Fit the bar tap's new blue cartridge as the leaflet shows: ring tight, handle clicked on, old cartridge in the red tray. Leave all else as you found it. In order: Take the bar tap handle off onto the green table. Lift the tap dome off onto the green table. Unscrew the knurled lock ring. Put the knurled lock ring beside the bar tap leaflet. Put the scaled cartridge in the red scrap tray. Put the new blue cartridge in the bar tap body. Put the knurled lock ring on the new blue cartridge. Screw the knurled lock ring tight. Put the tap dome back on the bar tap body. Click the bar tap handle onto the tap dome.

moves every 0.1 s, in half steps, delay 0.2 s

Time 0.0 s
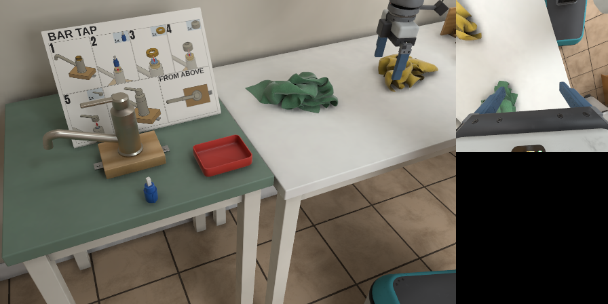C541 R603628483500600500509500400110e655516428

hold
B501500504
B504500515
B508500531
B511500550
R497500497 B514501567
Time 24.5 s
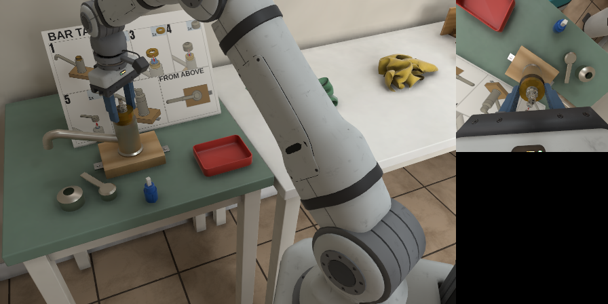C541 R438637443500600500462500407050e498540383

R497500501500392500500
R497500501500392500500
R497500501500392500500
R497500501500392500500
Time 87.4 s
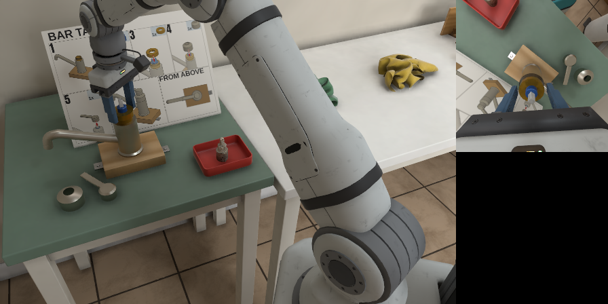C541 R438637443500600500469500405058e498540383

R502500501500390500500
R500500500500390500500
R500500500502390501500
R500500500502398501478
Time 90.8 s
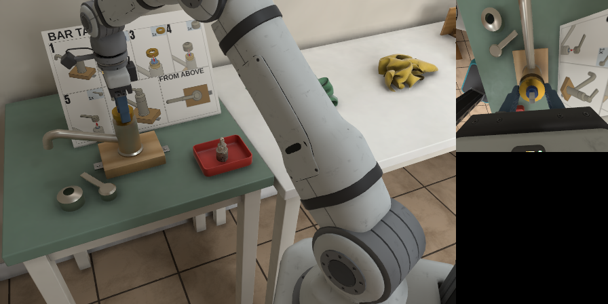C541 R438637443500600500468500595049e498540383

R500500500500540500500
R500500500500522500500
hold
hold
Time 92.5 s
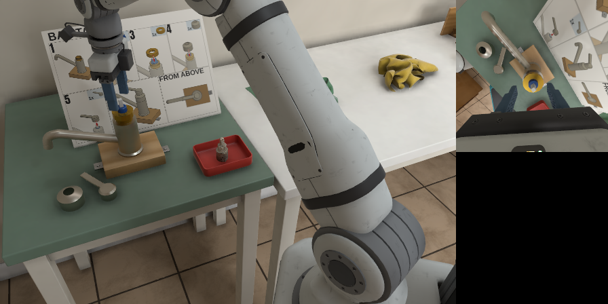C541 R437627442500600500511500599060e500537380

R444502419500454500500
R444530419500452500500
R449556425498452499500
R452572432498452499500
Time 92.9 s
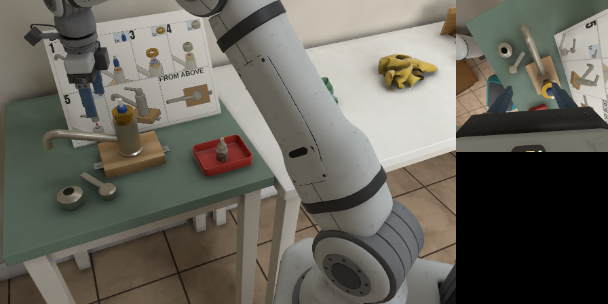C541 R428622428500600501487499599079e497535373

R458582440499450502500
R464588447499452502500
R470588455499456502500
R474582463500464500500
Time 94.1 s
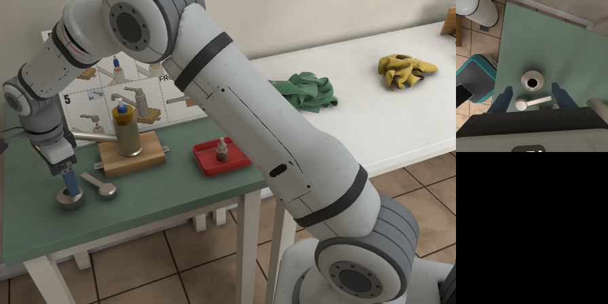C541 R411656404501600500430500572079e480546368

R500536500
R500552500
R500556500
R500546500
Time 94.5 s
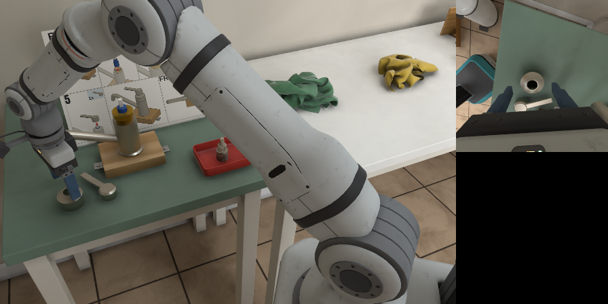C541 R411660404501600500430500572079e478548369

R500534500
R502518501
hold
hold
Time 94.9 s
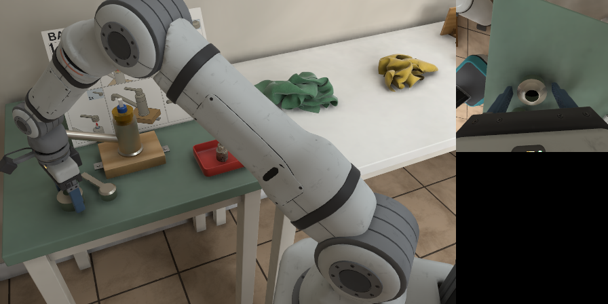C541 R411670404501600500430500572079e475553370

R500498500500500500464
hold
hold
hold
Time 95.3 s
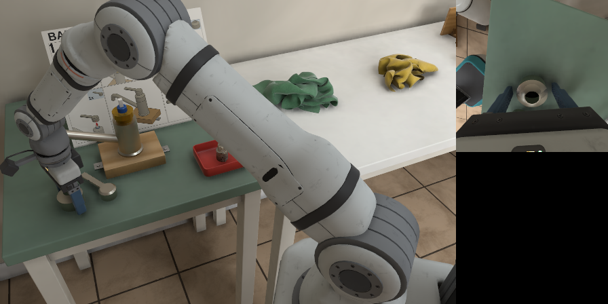C541 R411671404501600500430500572076e475554371

hold
hold
hold
hold
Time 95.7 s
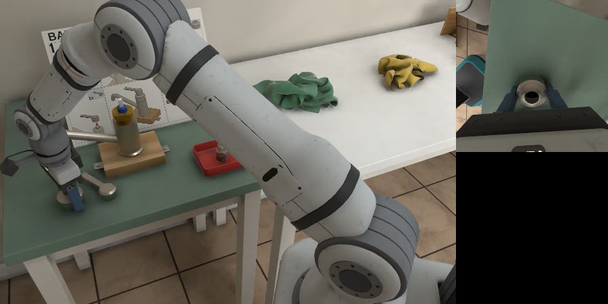C541 R411671404501600500430500572055e475554371

R503478499499498502500
R510456499499496502500
R525430502500486500500
R540416508501474498500
R550408519500464500500
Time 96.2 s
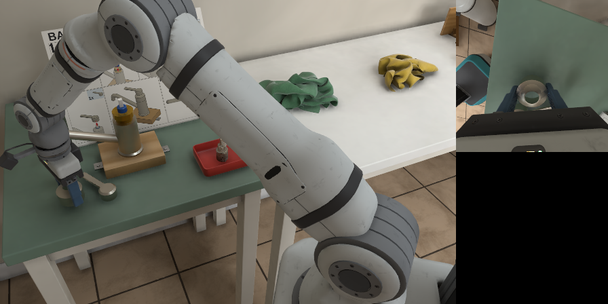C541 R413665404500600500429500570055e477551370

R554406531500460500500
R553410543500458500500
R550414551499456497500
R545420562499456497500
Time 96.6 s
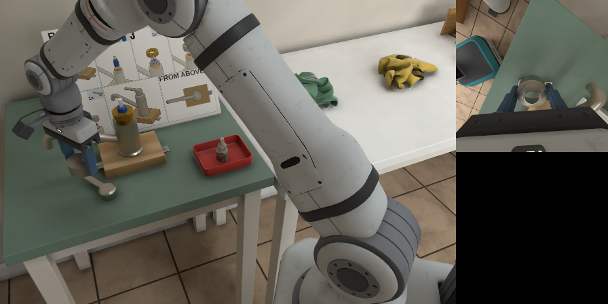C541 R423646409500600500413500549055e488538368

R541424571501456498500
R537430581500456500500
R534438586500458500500
R526458587500462500500
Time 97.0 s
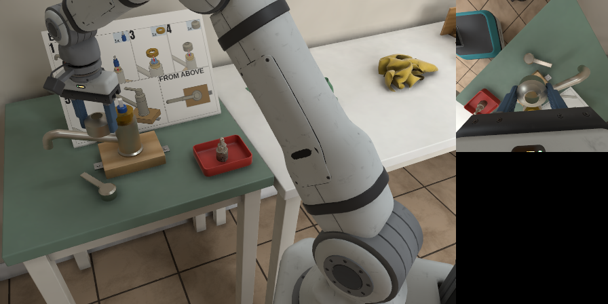C541 R433629423500600500402500518055e498532370

R518480580501470498500
R510504557501482498500
R505520532
R501516513502498501500
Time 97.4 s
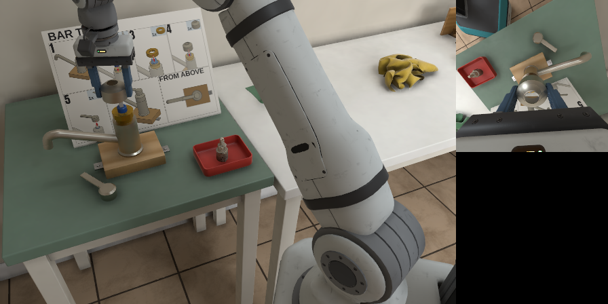C541 R438622440501600500400501493055e501535377

hold
R501498498
hold
hold
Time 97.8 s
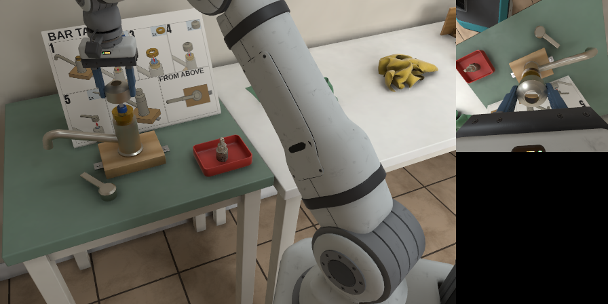C541 R438624443500600501400500491055e500537380

R500510500
R502520501
R502526501
R502526501
R501528498
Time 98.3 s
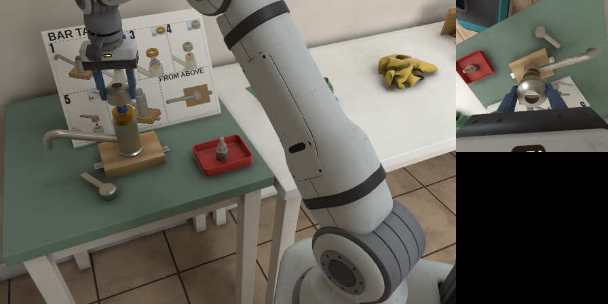C541 R438627443501600500400501491055e500537380

R501530498
R500526500
R500520500
R500510500
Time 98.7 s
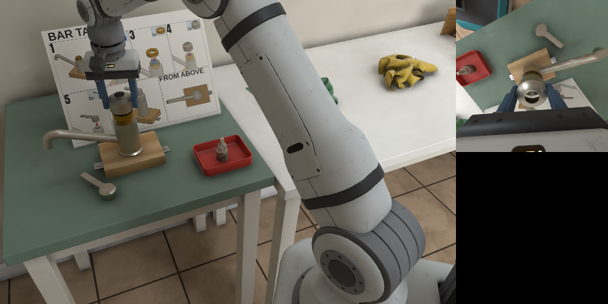C541 R438633443500600500400501491055e499539382

hold
hold
R500508500
R500518500
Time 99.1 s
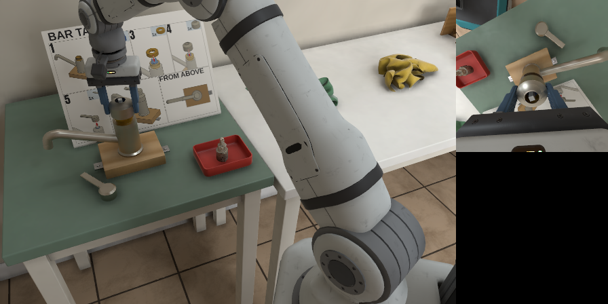C541 R438635443500600501400500491055e498540382

R500520500
R500516500500500500518
R500510500
hold
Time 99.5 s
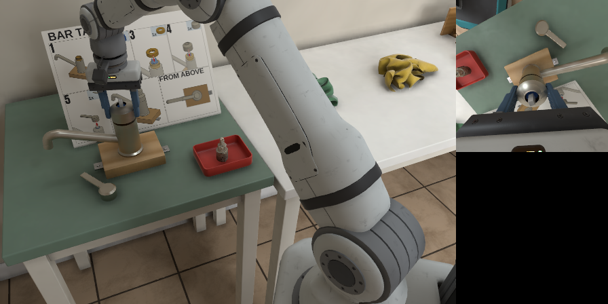C541 R438639443500600500400501491055e497541383

hold
hold
hold
hold
hold
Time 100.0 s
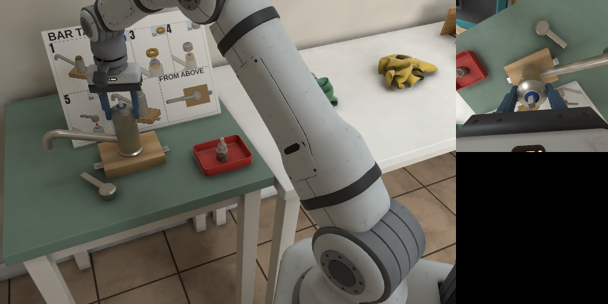C541 R438640443501600500400501491056e497541383

hold
hold
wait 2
R500478500
R500456500
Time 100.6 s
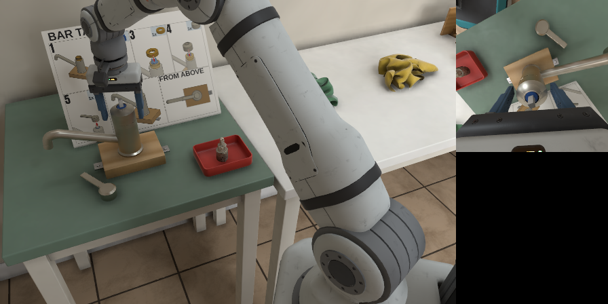C541 R438640443501600500400501491073e497541383

R501444498
R502450497500500500490
R497466486500498500500
R493484471500492500500
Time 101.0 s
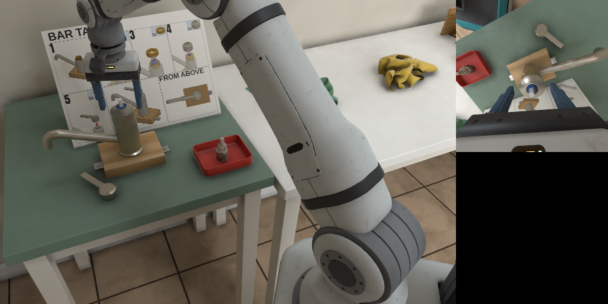C541 R438631443500600501400500491073e499539382

R486500445500476500500
R483514421498460499500
R480528404498448499500
R480544404500440500500
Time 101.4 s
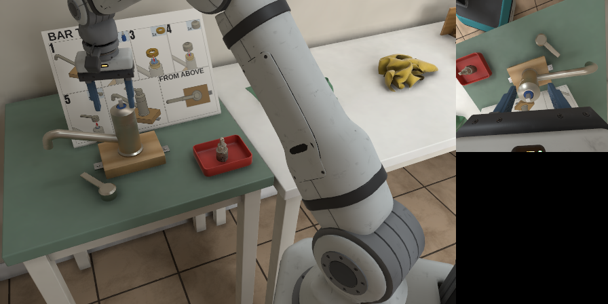C541 R436629434500600501402500479063e500535377

R482564416499436502500
R484580431499438502500
R488590453500442500500
R493590471500450500500
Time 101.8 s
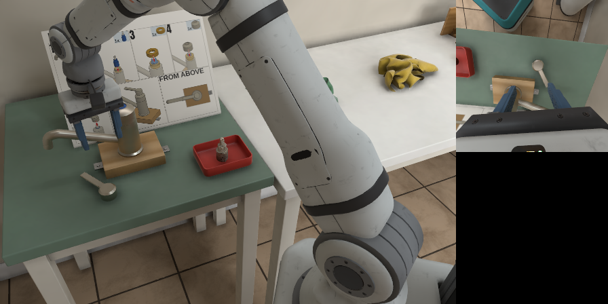C541 R432640416500600500421500439063e497533369

R497572486500466500500
R501550496500484500500
R501524498
hold
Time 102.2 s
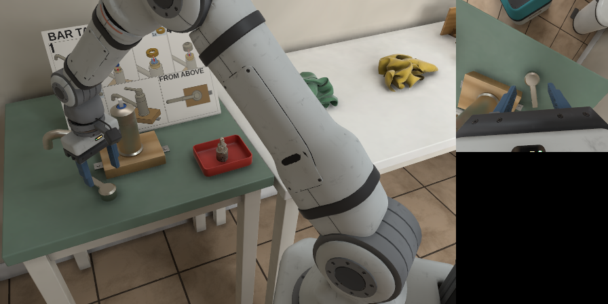C541 R431657410500600500443501418063e491538370

hold
hold
hold
R500516500
R502534501
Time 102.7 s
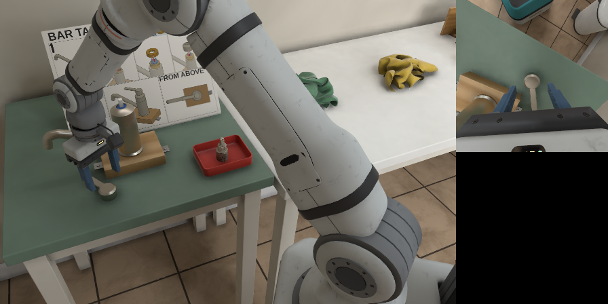C541 R431659410500600500444500417063e489539371

R502546501
R500548500
R500540500
R500530500
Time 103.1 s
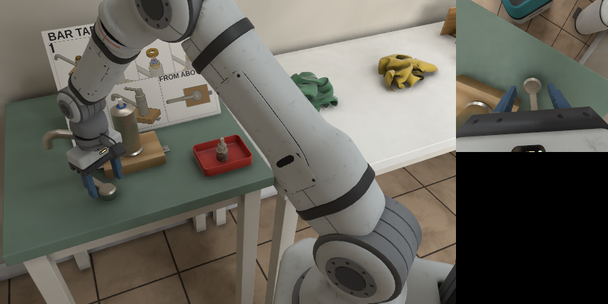C541 R431666410500600500444500417063e487542373

R502514501
hold
R500500500
R500500500500500500464
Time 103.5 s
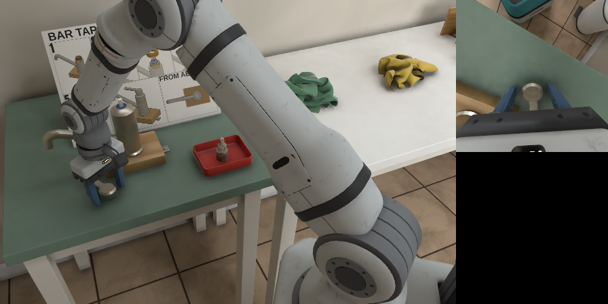C541 R431671410500600500444500417063e485545374

hold
hold
hold
hold
hold
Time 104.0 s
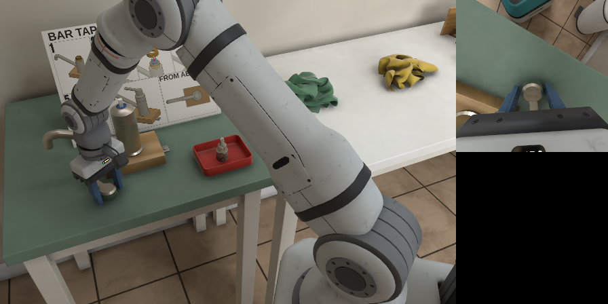C541 R431671410500600500444500417046e485546374

hold
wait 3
R500480500
R500460500500496500500
R502434501500486500500
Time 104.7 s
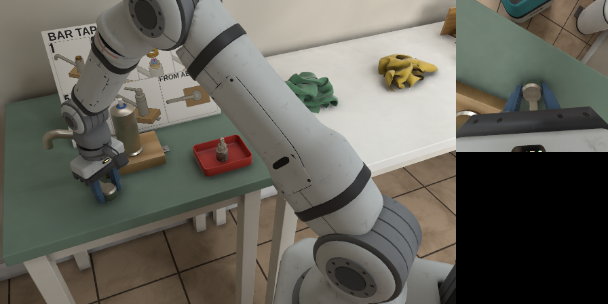C541 R431671410500600500444501417039e485546374

R501418506500472500500
R502406511500462500500
R504402515500454500500
R506400523500450500500
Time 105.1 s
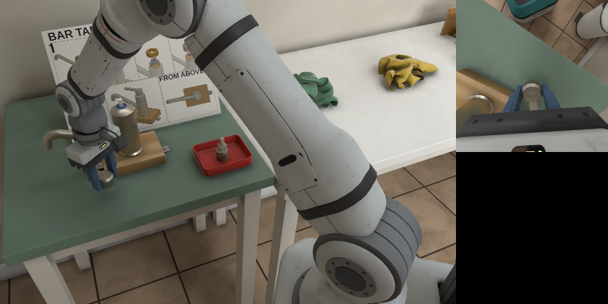C541 R431659411500600501453501412039e489539371

R506402531500450500500
R508410542498450499500
R512418554500450500500
R513430569500450500500
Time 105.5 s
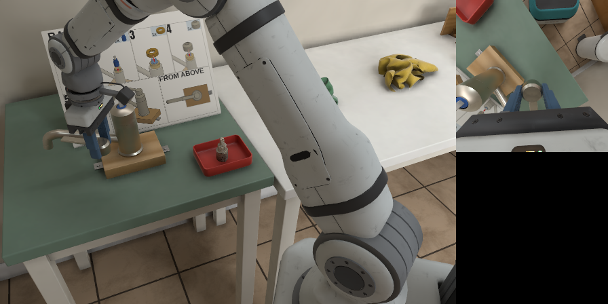C541 R432638415500600500486500401039e497532368

R518446580500452500500
R519474583500458500500
R515496578502466501500
R511508558503478499500
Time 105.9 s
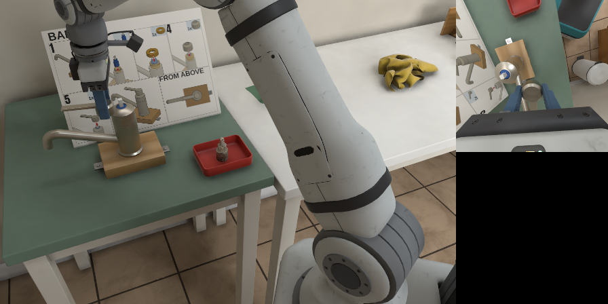C541 R435623429500600500523500403039e501532373

R509510540
R505506521500498500500
hold
hold
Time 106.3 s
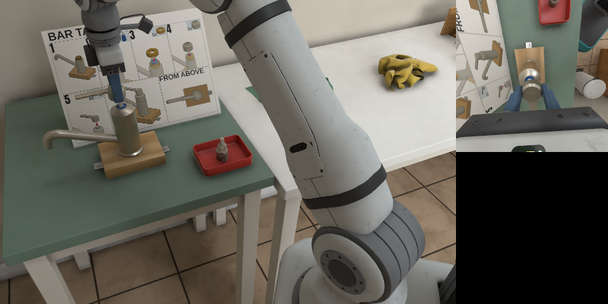C541 R438624442500600500539500408039e500536379

hold
hold
hold
R501514498500502500500
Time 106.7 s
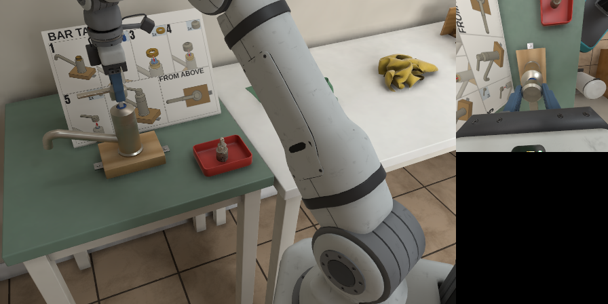C541 R438624443500600500539500408039e500537380

R501528498
R500532500
R500526500
R500524500
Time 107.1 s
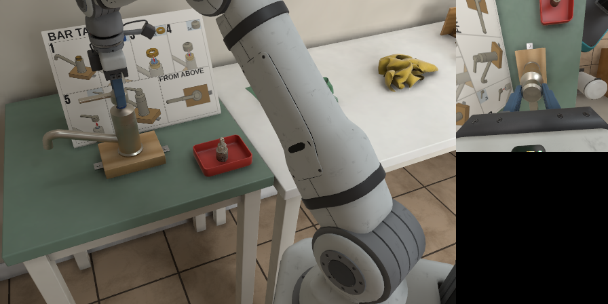C541 R438628443500600500538500408039e500538381

R500522500
R500524500
hold
hold
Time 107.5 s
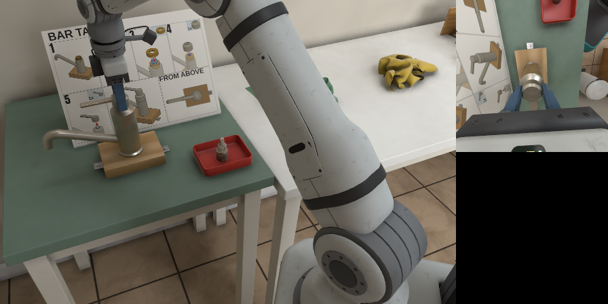C541 R438630443500600500539501408039e499538381

R499510502
R499498502
R499496502
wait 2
R499496502500500500521
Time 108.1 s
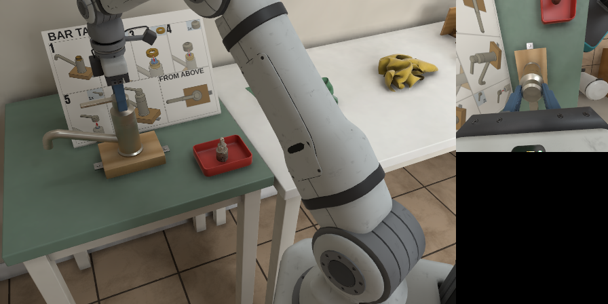C541 R438630443500600500539500408039e499538381

hold
hold
hold
hold
hold
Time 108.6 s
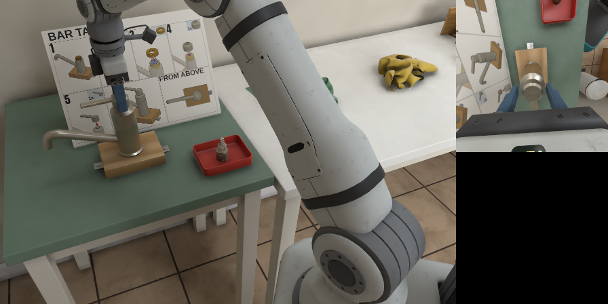C541 R438630443500600500539501408060e499538381

R501490498
R501472498
R501460498
R505462496
R513462487500500500530
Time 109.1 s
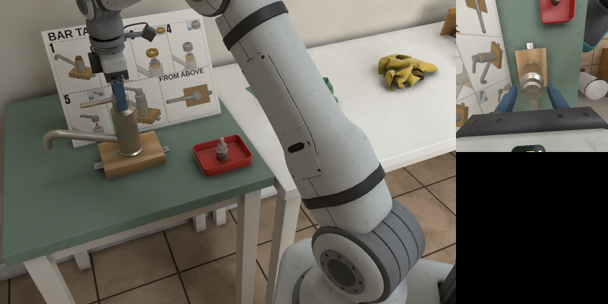C541 R438627443500600500539500408060e500537381

R528456473
R540450459
R546448454
R541456458
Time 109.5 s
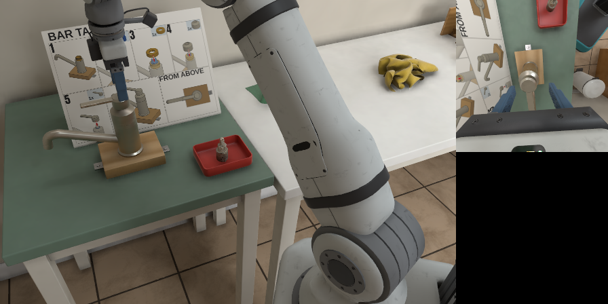C541 R441619440500600500539500408072e504533377

R531468468
R520480482
R507492493
R501498498
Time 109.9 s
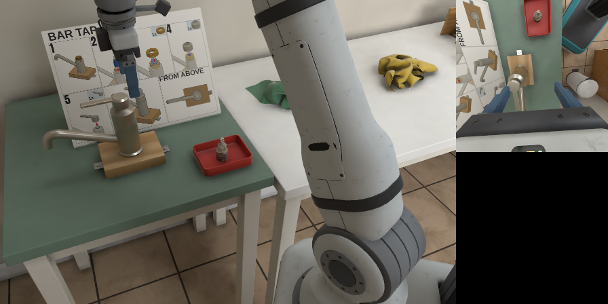C541 R449610432499600501538501408090e512524368

hold
hold
hold
hold
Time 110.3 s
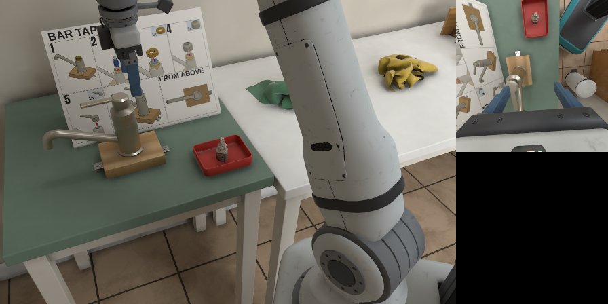C541 R450609431500600500539500408090e513523367

hold
hold
hold
hold
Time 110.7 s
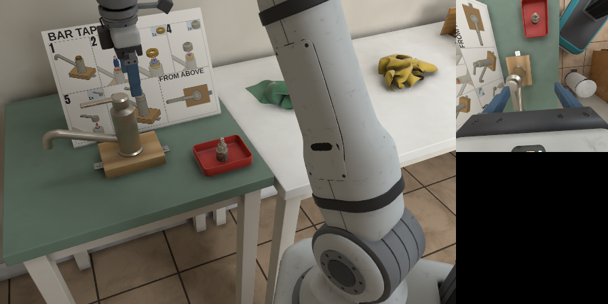C541 R450609431500600500539500408090e513523367

hold
hold
hold
hold
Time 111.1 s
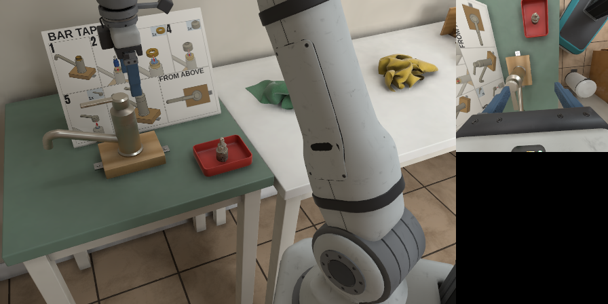C541 R450609431500600500539500408090e513523367

done
